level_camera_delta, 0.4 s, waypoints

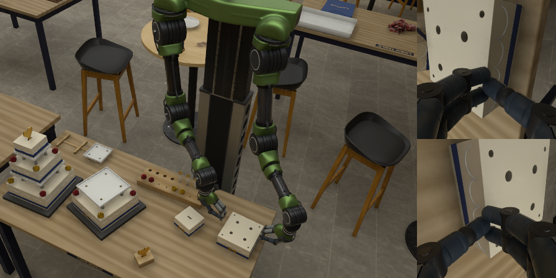R 167 1471 1142, 58 75 -31, 66 -66 -35, 0, tips 0 -5 145, 12 4 146, -12 4 146. L 356 1470 1040, -58 75 31, 66 66 -36, 0, tips 0 5 145, 12 -5 146, -12 -4 147. Base. Camera 2293, 5 66 75, 100 -7 0

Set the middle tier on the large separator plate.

R500541501500500500500t500501500i500499499m500499500 L501541503t500498499i500501500m500502499
